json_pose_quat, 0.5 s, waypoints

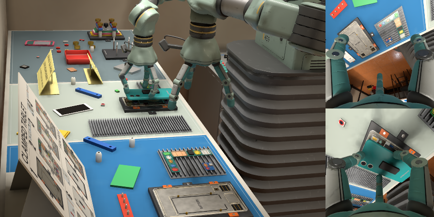R 450 -195 64, -1 0 -100, -100 -2 1, 76, tips 0 -46 146, 39 20 147, -42 23 147. L 409 262 221, 0 0 -100, 0 -100 0, 142, tips 0 82 147, 71 -41 147, -71 -41 147. Base. Camera 786 1410 696, -23 -89 -39, -97 22 6
{"right": {"position": [0.450, -0.195, 0.064], "rotation": [0.003, 0.714, -0.701, -0.002], "gripper": 0.076, "thumb": [0.000, -0.046, 0.146], "index": [0.039, 0.020, 0.147], "middle": [-0.042, 0.023, 0.147]}, "left": {"position": [0.409, 0.262, 0.221], "rotation": [0.000, -1.000, 0.000, 0.001], "gripper": 0.142, "thumb": [0.000, 0.082, 0.147], "index": [0.071, -0.041, 0.147], "middle": [-0.071, -0.041, 0.147]}, "base": [0.000, 0.000, 0.000]}

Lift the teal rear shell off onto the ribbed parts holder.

{"right": {"position": [0.416, -0.092, 0.064], "rotation": [0.003, 0.711, -0.703, -0.002], "gripper": 0.061, "thumb": [0.000, -0.034, 0.144], "index": [0.020, 0.012, 0.142], "middle": [-0.022, 0.013, 0.143]}, "left": {"rotation": [0.001, -1.000, 0.000, 0.000]}}
